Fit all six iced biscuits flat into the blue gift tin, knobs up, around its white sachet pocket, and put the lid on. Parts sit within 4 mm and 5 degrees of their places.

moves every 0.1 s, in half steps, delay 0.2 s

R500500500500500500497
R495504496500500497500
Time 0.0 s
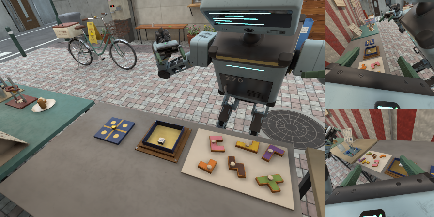C537 R506585454522530407402502478110e492637541 L610578380415523547552544573110e709620369

R487508490500500493492
R479518479499500486500
R472526466501502479491
R468538449502500473500
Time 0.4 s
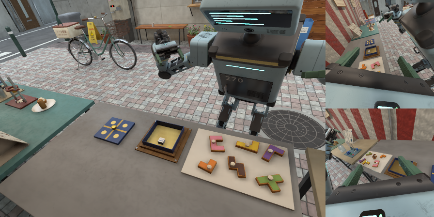C537 R503587451523528407403508478102e493638541 L610578380415523547552544573110e709620369

R469548433504498469491
R479556420507494470500
R495560408509492473493
R511556406510490477500
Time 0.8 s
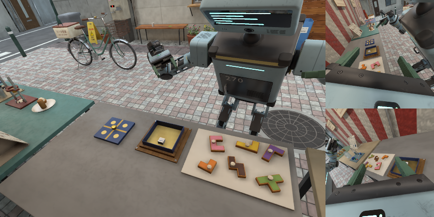C537 R497597437531526409407530477084e493638540 L610578380415523547552544573110e709620369

R523552409511490481500e464484450
R533548412511488484492e470512422
R548544408511486489500e474520404
R560542408514484492494e478518396
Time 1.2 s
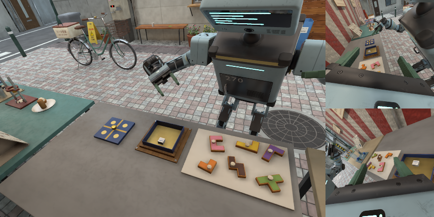C537 R501609417543527414415546472069e485636529 L610578380415523547552544573110e709620369

R570536413514484495500e487518391
R576534419514484499494e497520388
R583532424514482502500
R589530429514482505493
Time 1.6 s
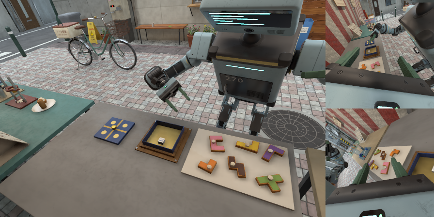C537 R516618398554534423421552467057e482640505 L610578380415523547552544573110e709620369

R594528435513482510500
R596526441513482513494
R598526447513482513500
R605528452511482517500
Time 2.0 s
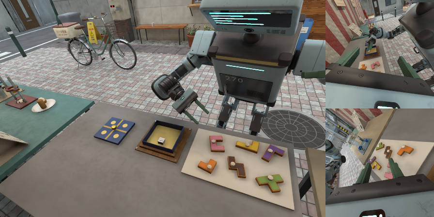C537 R538626382563546437423551461044e485641482 L610578380415523547552544573110e709620369

R605528459510484520500
R606528464511484524500
R605530469509484528500
R606534477506482531500
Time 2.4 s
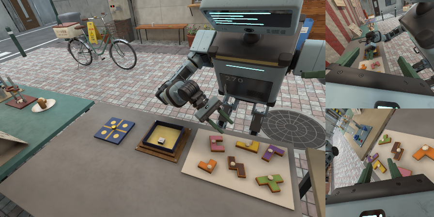C537 R559631374562559448422544456044e493638461 L610578380415523547552544573110e709620369

R605534482505482536500
R600536486503484540500
R585542490499486538500
R569544495497488535500
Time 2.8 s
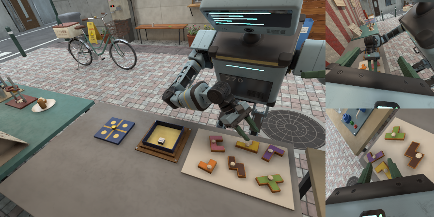C537 R584640369548578460419521445044e506631441 L610578380415523547552544573110e709620369

R552538498497492532500
R537530499497494525500
R522518499497496515500
R510510500499498508500
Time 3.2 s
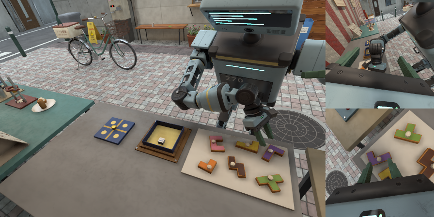C537 R594648368532586460420502440044e516626432 L610578380415523547552544573110e709620369

R503504500
hold
hold
hold
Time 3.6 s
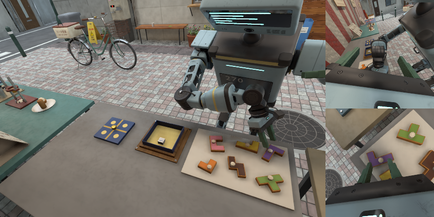C537 R595649368530587460420500439044e518625431 L610578380415523547552544573110e709620369

hold
R504508495
R507518487
R509528483
R512534483
R510530487
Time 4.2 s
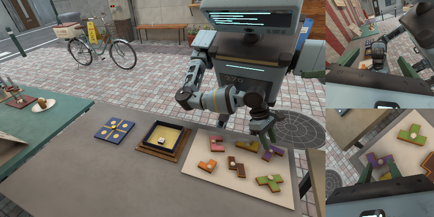C537 R597653365530587460420500439044e520627431 L610578380415523547552544573110e709620369

R505520491500500500488
R502510496
R502506499
hold
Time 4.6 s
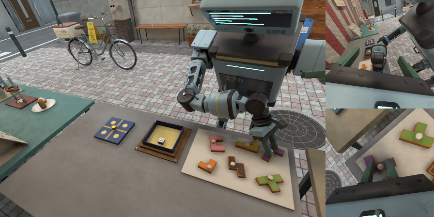C537 R598657364530587460420500439032e522628431 L610578380415523547552544573110e709620369

hold
R500500500500500500482
hold
hold
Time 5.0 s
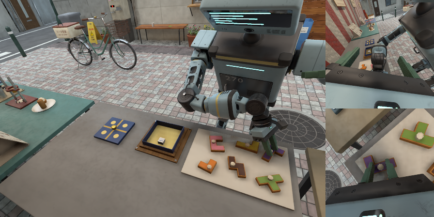C537 R598658364530587460420500439017e522629431 L610578380415523547552544573110e709620369

hold
R500500500500500500496
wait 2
R500482500
R498462501
R494444502500498500500
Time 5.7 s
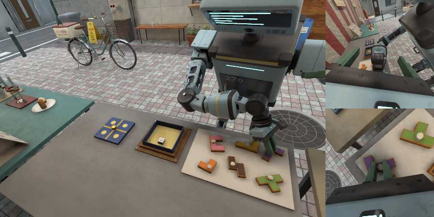C537 R598655364530587460420500439016e522628430 L610578380415523547552544573110e709620369

R482438506
R449454519500496500500
R416476532500492500500
R394490539500492500500
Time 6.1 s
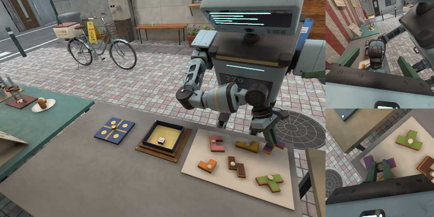C537 R593645366531587461422500438016e517623430 L610578380415522547552544573110e709620369

R389498540500492500500
R391502541500490500500
R391502542500490500500
R391502542501490502500
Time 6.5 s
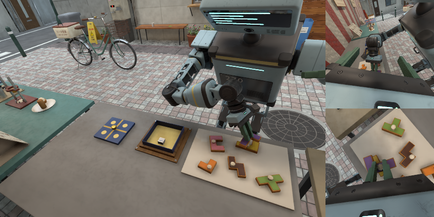C537 R569643375534586462426500433016e499624444 L610578380415522547552544573110e709620369

R389500540501490502500
R392500540502490499500
R392502540502492499500
R391502539500492500500
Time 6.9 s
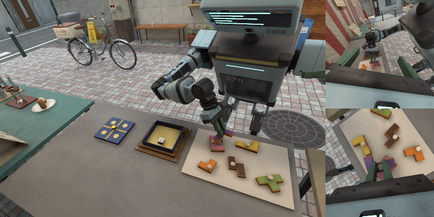C537 R545643384536586465431500428016e485624462 L610578380415522547552544573110e709620369

R391500539500490500500
R391500541501490502500
R392500540501492502500
R389500540500492500500
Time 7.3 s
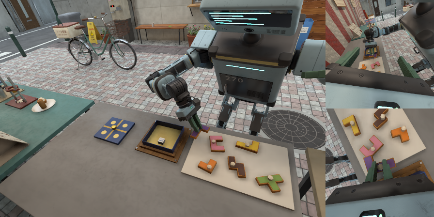C537 R518643394539587468437500422016e477622479 L610578380415522547552544573110e709620369

R392502540500492500500
R389500540501492502500
R394500539501490502500
R401504536500492500500
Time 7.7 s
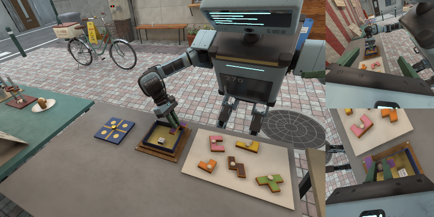C537 R494643403541587471442500419016e473619491 L610578380415522547552544573110e709620369

R415508530500494500500
R443516521
R473520511500498503500
R488516504500498503500
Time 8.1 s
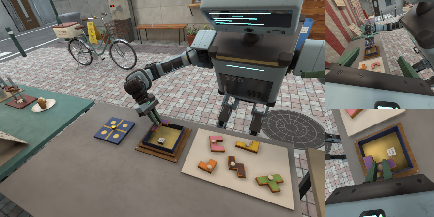C537 R479645409543586473445500416016e472617496 L610578380415523547552544573110e709620369

R496508501
hold
hold
hold
